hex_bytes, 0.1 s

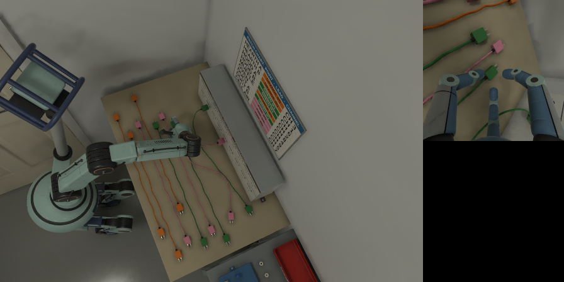R -53 1428 614, -30 71 64, 63 -36 69, 38, tips 0 -27 146, 23 14 146, -24 14 147. Base. Camera 1478, 8 93 35, 100 -8 0

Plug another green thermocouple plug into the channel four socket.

81481F85F800800800BAE800800800800800800800800800800800800
